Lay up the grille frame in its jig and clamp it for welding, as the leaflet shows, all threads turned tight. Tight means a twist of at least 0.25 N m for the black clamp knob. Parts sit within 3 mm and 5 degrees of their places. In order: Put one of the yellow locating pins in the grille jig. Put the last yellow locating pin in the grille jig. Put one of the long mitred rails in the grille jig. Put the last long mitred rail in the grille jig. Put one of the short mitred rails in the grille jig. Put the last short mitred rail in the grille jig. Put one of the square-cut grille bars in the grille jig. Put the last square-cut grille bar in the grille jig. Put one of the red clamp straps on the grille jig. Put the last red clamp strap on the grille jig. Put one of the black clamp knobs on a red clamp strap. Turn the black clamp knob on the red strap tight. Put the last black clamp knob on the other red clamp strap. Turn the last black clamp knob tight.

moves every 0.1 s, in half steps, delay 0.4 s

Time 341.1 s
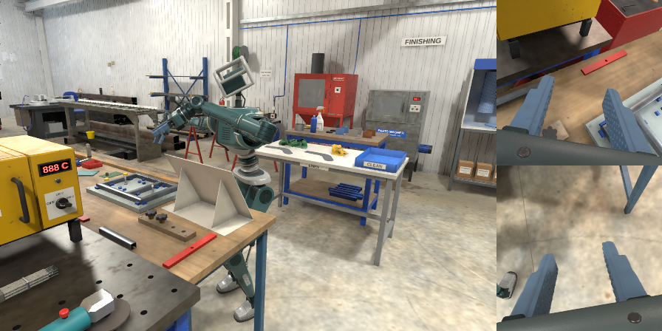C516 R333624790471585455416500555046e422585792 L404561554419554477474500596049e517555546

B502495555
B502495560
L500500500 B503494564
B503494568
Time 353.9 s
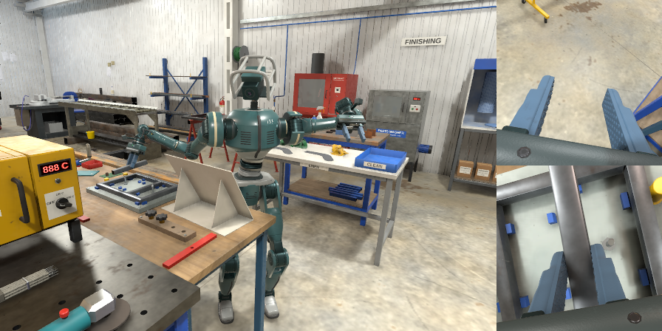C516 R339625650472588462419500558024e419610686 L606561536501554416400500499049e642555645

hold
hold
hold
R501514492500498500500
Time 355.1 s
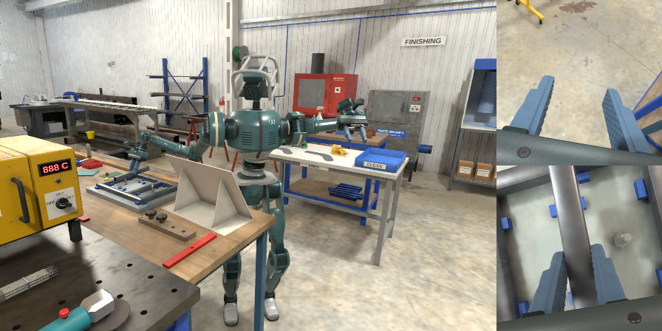C516 R340635646473588461418500558024e423615683 L605561533499553416400500501049e643555640

hold
hold
hold
R500498502
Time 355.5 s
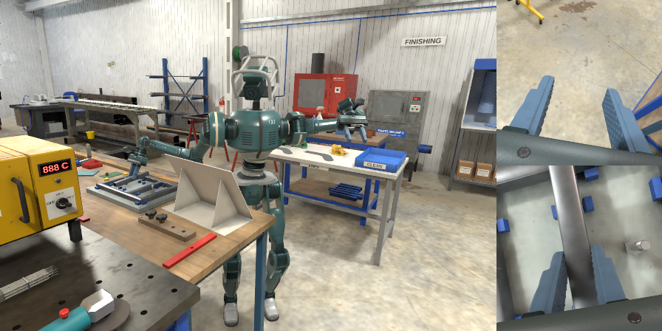C516 R341640644474588461418500557024e424617681 L605561533499553416400500501049e643555640

hold
R500496502
hold
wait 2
R502500500500498502500
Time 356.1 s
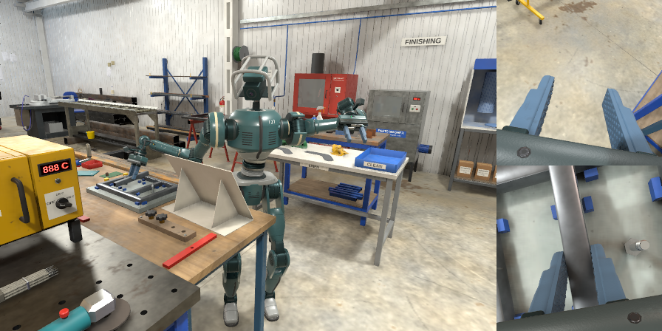C516 R340640644474588461418500557024e424617681 L605561533499553416400500501049e643555640

R504500502
R504504502500498502500
R502506500
R500508498
R496506496
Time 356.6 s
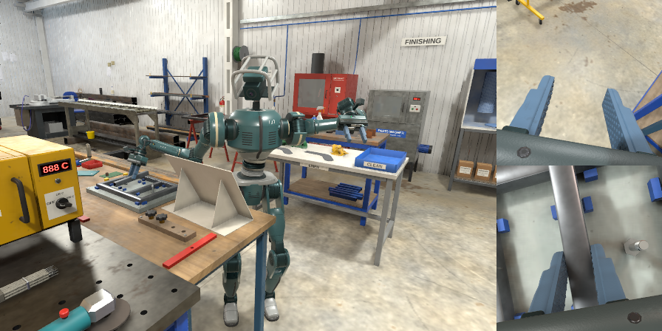C516 R340640644473588461417500556024e424617681 L605561533499553416400500501049e643555640

R495504493
R497504494498500502500
R498504496
R500504500496500504500
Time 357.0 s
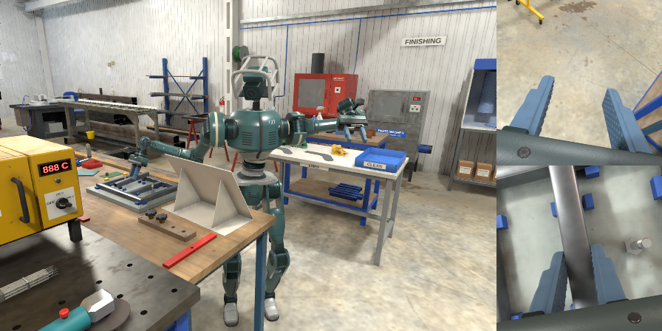C516 R341641644473588461417499556024e425618681 L605561533499553416400500501049e643555640

R500504500494500503500
R502504502494500503500
R502506502496500504500
R502508502
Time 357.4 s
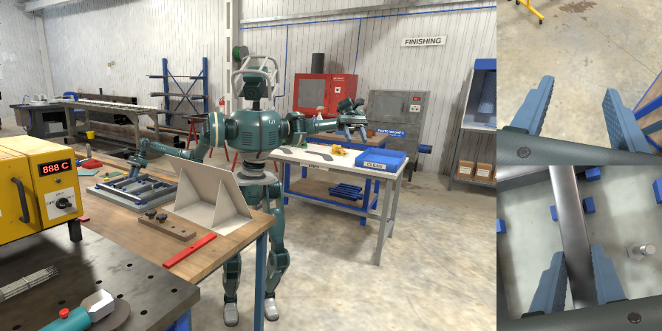C516 R340643643473587460417499556024e425618681 L605561533499553416400500501049e643555640

R502508500
R502510500
R500510500
R500510502
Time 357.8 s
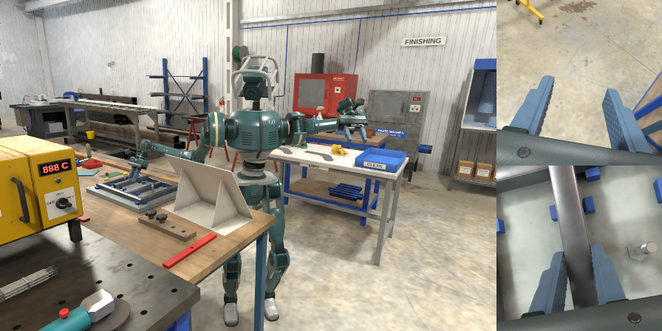C516 R340644643470585457417499556024e427620680 L605561533499553416400500501049e643555640

R500508502
R502508500
R502506500
hold
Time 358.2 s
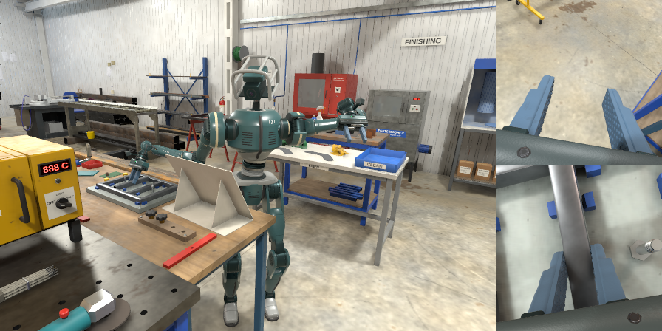C516 R340647643470585456417499556024e428621680 L605561533499553416400500501049e643555640

R500504500498500500500
hold
hold
R500500500500500500500
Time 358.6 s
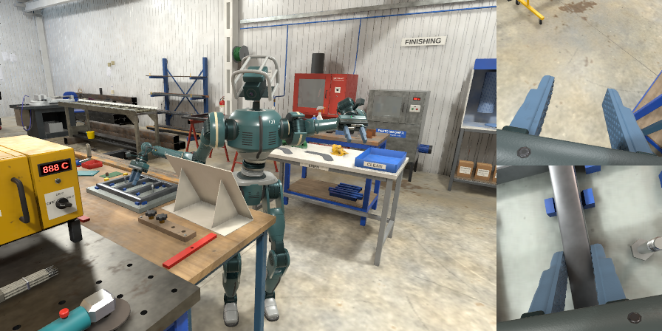C516 R340648643470585457417499556024e428621680 L605561533499553416400500501049e643555640

hold
hold
hold
R500498500
hold
hold
hold
R500500500500500500511
R500502500
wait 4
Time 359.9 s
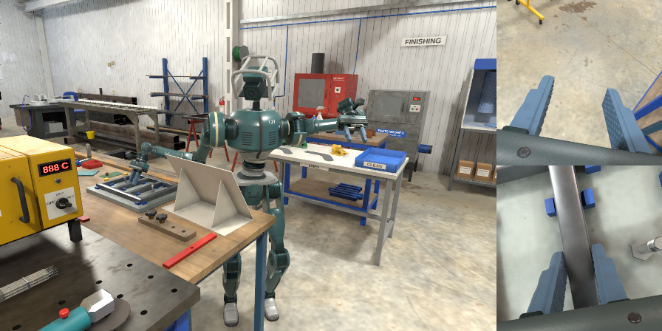C516 R340648643470585456417499556030e428621680 L605561533499553416400500501049e643555640

hold
hold
R500502500
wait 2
R500496500
R500476500
R500448500
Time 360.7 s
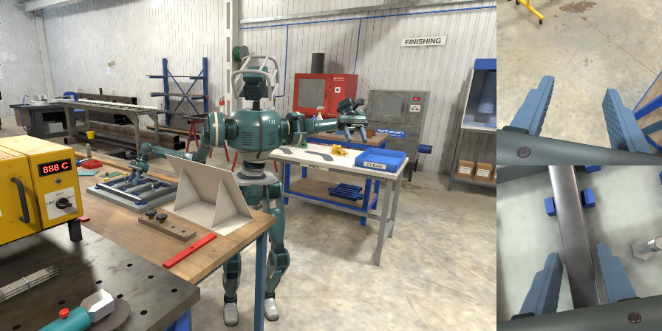C516 R340649643470585456417499556035e429621679 L605561533499553416400500501049e643555640

R498418496498504500500
R493398487498512500503e469472509
R486400464500530500500e458478495
R478416443500546500500e450484482
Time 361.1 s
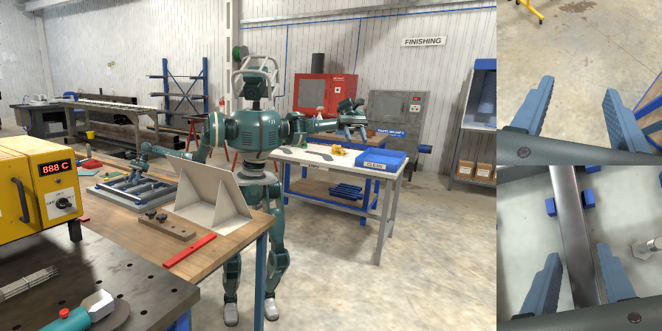C516 R340647643470585456417499556035e428621680 L605561533499553416400500501049e643555640

R472444428500558500500e445492468
R468468422498564498504e441496453
R469486420498568498500e438498443
R471494420498568500500e437494435
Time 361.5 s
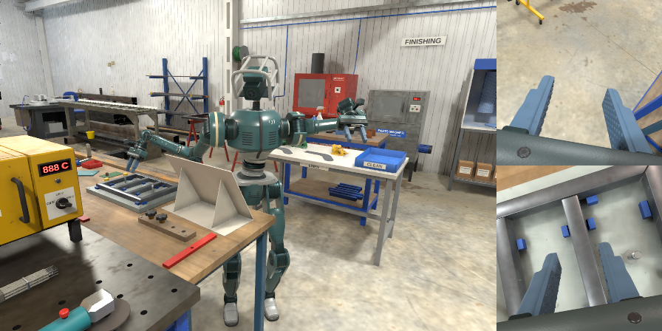C516 R339627639465585460424499565038e422615682 L605561533499553415400500501049e643555640

R473498419498566500500e433486428
R472498421498566498504e427460434
R472498421498566498500e422438437
R474500421500566500500e426432425
